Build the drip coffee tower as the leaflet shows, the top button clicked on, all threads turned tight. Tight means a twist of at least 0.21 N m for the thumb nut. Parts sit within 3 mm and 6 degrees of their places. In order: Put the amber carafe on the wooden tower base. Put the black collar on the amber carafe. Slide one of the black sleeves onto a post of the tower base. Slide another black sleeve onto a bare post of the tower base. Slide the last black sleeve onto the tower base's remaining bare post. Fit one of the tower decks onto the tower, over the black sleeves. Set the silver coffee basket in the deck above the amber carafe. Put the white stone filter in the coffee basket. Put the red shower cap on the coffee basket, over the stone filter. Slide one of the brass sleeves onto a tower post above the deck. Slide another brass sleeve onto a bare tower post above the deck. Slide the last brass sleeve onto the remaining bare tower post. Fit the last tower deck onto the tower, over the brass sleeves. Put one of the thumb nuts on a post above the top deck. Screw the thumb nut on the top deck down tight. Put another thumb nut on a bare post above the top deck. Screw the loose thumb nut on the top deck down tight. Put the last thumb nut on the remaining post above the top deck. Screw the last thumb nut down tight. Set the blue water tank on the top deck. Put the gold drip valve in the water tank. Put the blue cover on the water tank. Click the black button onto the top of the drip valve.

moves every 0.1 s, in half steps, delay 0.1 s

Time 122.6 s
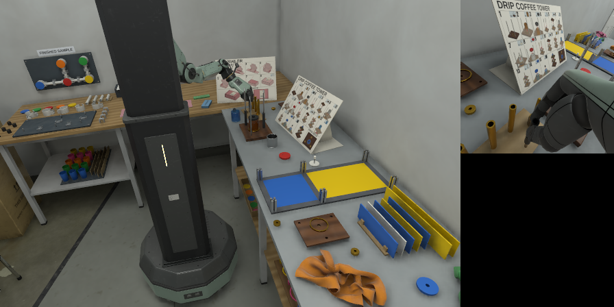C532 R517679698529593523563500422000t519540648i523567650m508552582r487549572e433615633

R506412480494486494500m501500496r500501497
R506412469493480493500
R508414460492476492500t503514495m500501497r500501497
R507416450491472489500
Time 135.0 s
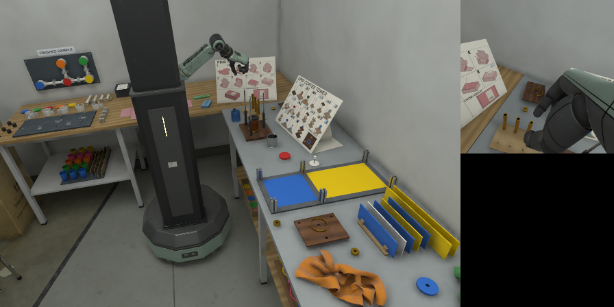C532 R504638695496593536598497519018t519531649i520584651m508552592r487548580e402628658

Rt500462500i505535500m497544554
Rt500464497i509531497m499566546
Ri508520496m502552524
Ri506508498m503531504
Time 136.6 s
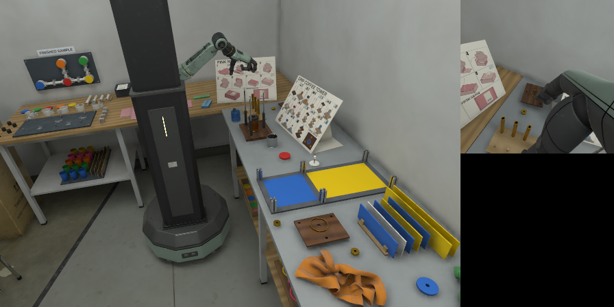C532 R511636697496594534598496521102t520496649i530616652m508620650r487548580e410627659

R591476531489492497500t500511500i501496498m500489500
R598474532487492496500t500511500i500495499m500489500
R599472534489492494500t500511500i500493500m500489500
R598470532489492494500t500511500i500490500m500489500
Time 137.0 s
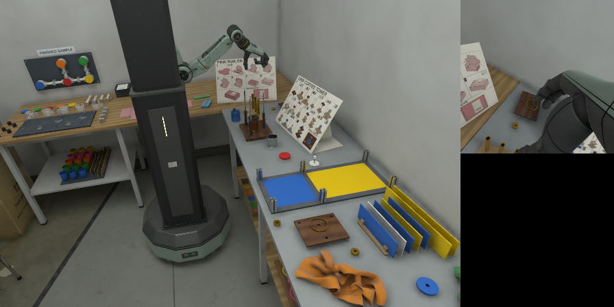C532 R532631704497597525596496527078t520510649i531608650m508605650r487548580e433621664

R598470532487492496500t500509500i500490500m500489500
R599472534487494496500t500503500i500489500m500495500
R602474534489494494500t500502500i500495500m500495500
R599472534489492494500t500502500i500495500
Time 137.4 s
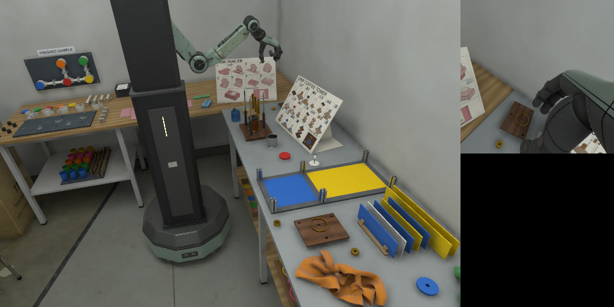C532 R554625711497599516594497533059t520517649i531596650m508596650r487548580e454609671

R596472531489492494500t500504500i500498500m500497500r500500499
R593474531489492494500t500499500i500499500m500499500r499500500
R588476528490494496500t500505500i500497500m500497500r500500499
R581478527490494496500t500499500i500499500m501500500r500500501
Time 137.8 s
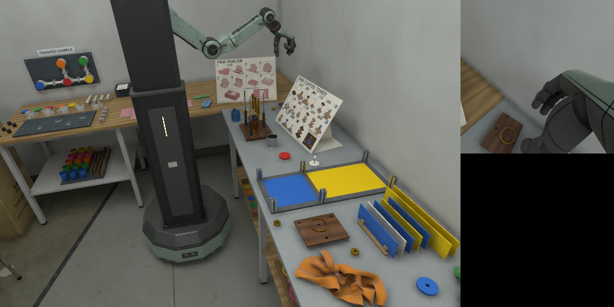C532 R575620718498600507592499539055t520519649i531594650m508593650r486548579e471592677

R572480524492494494500m500501500
R562482520493496496500t500498500
R554486517494498497500
R538496513496498496500
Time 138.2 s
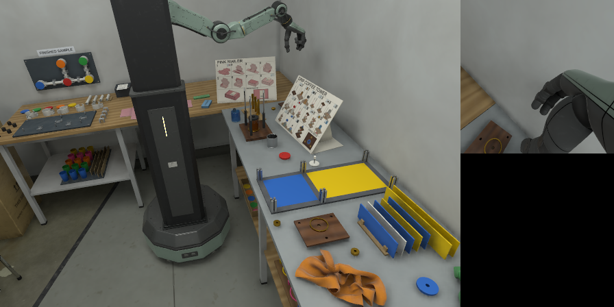C532 R589616722498600501591501542055t519519649i531593650m508594650r487548580e483574682

R521508507
R508518503
R503518500
hold
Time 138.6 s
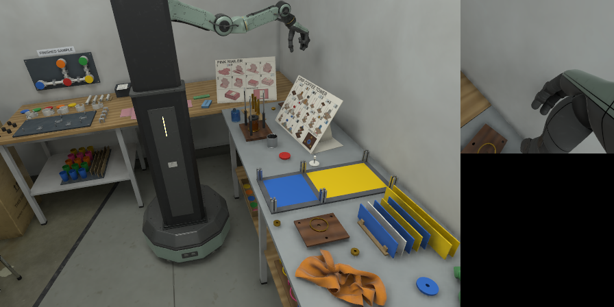C532 R592618723500600500590500543055t519519649i531593650m508594650r487548580e484570683

hold
R499500499
hold
hold
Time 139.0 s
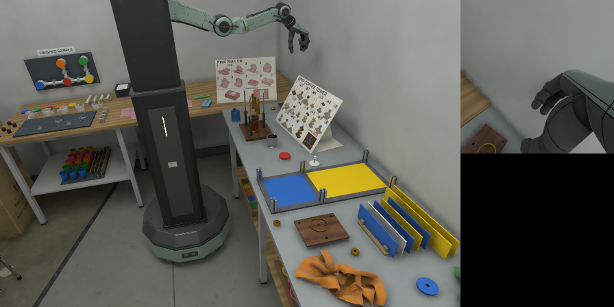C532 R592619723500600500590500543055t519519649i531593650m508594650r487548580e484571682

R500504500
R500510500e501508501
R500518500e501518501
R500524500e501526501
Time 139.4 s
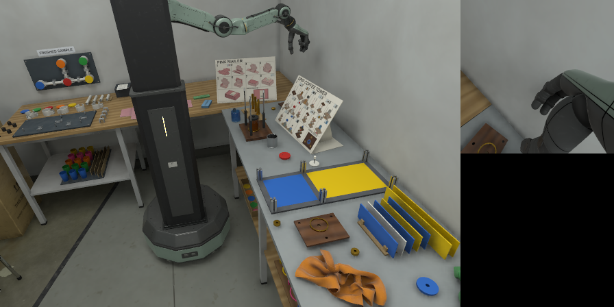C532 R592621723500600500590500543055t519519649i531593650m508594650r487548580e484573682

R500532500e501532501
R500538500e500538500
R499544501e500540500
R500546500e500538500
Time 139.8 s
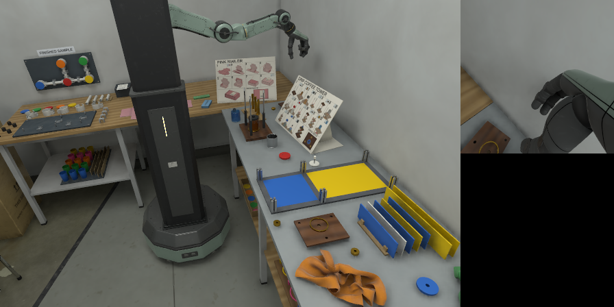C532 R592630723500600500590500543055t519519649i531593650m508594650r487548580e484580682

R499542499e500538500
R499536499e500536500
R500532500e501534501
R500536500e501536501
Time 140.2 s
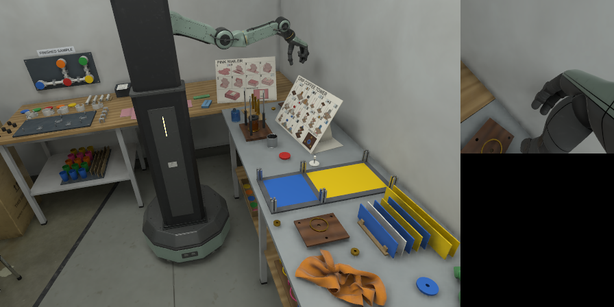C532 R592638723500600500590500543055t519519649i531593650m508594650r487548580e484588682

R499536501e501538501
R499534501e500538500
R500536500e500538500
R499538499e500538500
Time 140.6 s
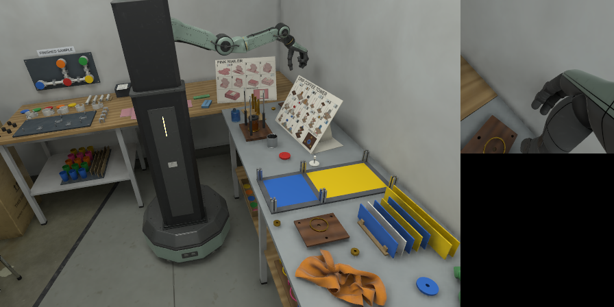C532 R592647723500600500590500543055t519519649i531593650m508594650r487548580e484597682

R499534499e500536500
R500534500e501534501
R500536500e501534501
R500534500e501534501
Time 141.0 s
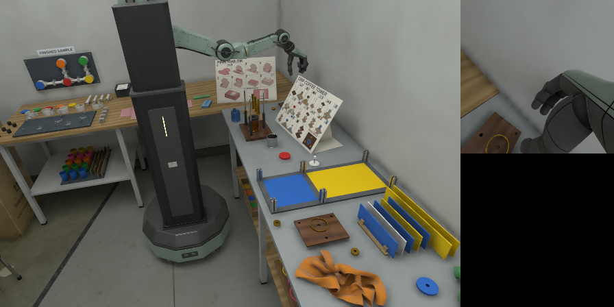C532 R592655723500600500590500543055t519519649i531593650m508594650r487548580e484605682

R500534500e501536501
R500536500e501538501
R499538499e500540500
R499538499e500538500
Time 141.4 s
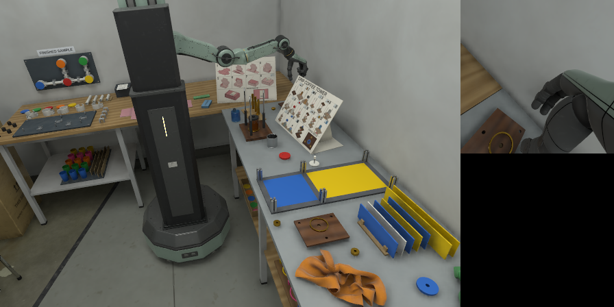C532 R592663723500600500590500543055t519519649i531593650m508594650r487548580e484613682

R500534500e501534501
R499534501e501534501
R499532501e501534501
R500534500e500534500
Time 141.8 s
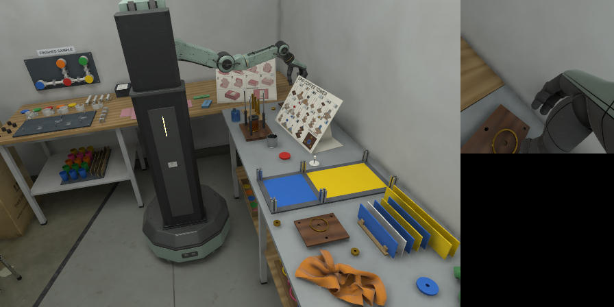C532 R592671723500600500590500543055t519519649i531593650m508594650r487548580e484621682

R500534500e501534501
R499536499e500536500
R499534499e500536500
R500534500e501534501
